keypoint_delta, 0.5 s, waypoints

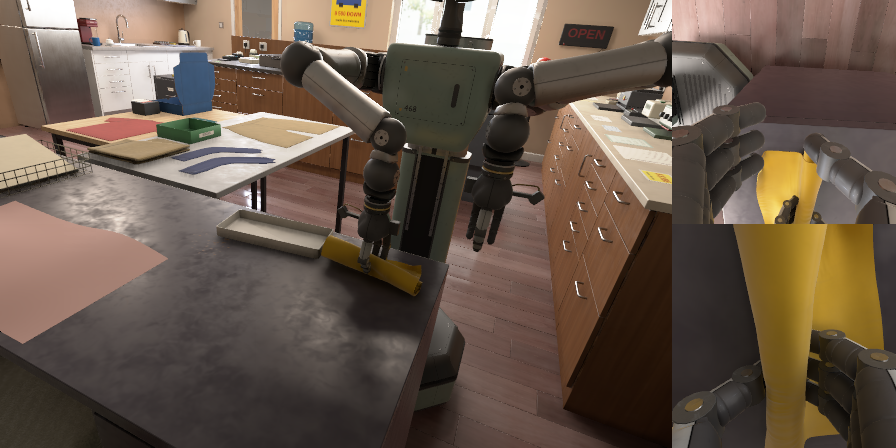R 119 494 797, 1 100 3, 45 -3 89, 11, tips 0 -13 143, 23 16 146, 0 15 146, -23 15 146. L 343 377 743, 2 100 1, -44 2 -90, 30, tips 0 25 145, 23 -23 147, 0 -23 146, -23 -23 147. Base. Camera 527, 3 44 90, 100 -8 0

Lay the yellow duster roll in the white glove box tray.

R500492500505500509495500490t500510496i500495499m500494498r500494498 L500500500502500504498500496t500500500i500500500m500500500r500500500 B500500500
